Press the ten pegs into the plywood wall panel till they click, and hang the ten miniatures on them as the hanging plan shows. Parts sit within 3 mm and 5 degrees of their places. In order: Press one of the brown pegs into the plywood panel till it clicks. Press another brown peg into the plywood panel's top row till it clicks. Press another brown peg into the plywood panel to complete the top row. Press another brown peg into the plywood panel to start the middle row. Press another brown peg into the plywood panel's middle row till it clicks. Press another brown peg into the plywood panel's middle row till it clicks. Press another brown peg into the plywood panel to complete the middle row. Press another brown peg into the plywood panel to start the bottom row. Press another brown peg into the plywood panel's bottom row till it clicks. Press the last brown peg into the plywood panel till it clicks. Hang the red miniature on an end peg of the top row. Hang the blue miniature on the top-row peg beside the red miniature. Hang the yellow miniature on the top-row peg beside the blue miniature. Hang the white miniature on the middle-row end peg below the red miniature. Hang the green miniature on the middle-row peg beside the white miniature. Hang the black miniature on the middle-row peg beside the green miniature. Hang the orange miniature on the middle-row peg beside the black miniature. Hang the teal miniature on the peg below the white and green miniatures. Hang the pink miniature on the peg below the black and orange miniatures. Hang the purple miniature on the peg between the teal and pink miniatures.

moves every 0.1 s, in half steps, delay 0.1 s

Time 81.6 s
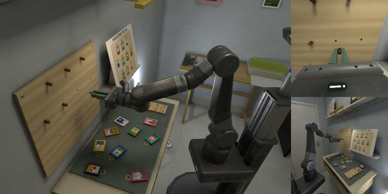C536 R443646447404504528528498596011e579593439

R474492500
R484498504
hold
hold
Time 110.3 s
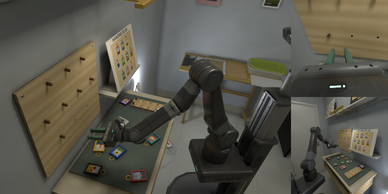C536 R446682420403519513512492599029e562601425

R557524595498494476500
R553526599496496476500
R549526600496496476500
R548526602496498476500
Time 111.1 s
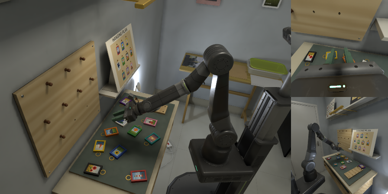C536 R467694462415552506504495600029e577593444

R536532608494506475500
R537534610494508473500
R535532610494510473500
R534530608494510473500
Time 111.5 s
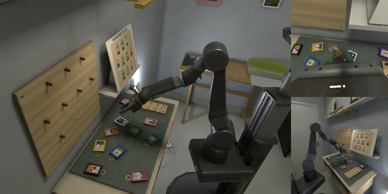C536 R474700485427568507508499600029e577593452

R532532606494510471500
R530534607494512471500
R530534607496512472500
R528534605496512474500
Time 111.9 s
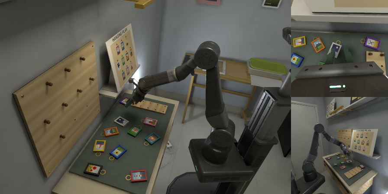C536 R481707508443582508516501599029e572596461

R526536603496514474500
R526538603496514474500
R525540597496512476500
R521538586497510480500
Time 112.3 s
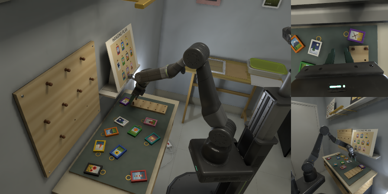C536 R486715531460591509525501597029e563603473

R515538562498508484500
R510538539498506488500
R505532519499502492500
R503520506
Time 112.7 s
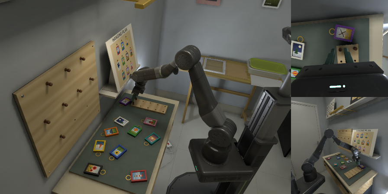C536 R489724543471595509530500595029e556611483

R502508500
R502502498
R502500498
hold
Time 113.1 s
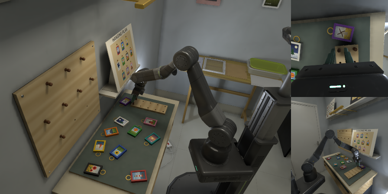C536 R489726544472596509530500595029e555613484

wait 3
R501496496
R501496494
R501498496
hold
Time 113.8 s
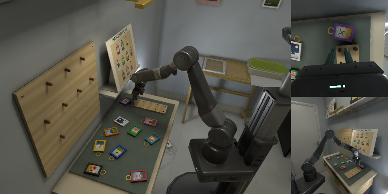C536 R489726543472596509530500595029e555612484

hold
R502520500500502500500
R502538498500502498500
R502534498
R502516498
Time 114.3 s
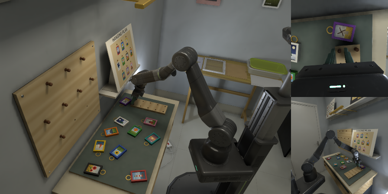C536 R489730543472596509531500595029e553614485

hold
hold
R502498500500500500471
hold
hold
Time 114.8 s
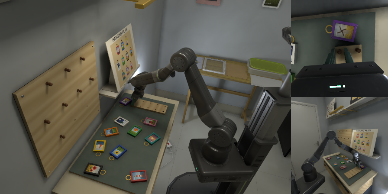C536 R489733543473596509531500595029e552615486

R502498498
hold
hold
hold
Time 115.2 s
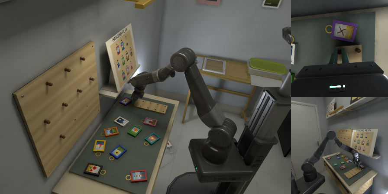C536 R489733543473596509531500595012e552615486

hold
R502480498
R501462494503500504500
R494448477506498511500
R485444454509496519500
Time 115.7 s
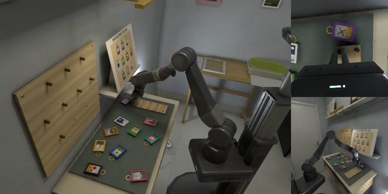C536 R489729543472596509531500595011e553613484

R475442431510494525500
R469444416512492528500
R468448408513492532500
R466450406513492532500
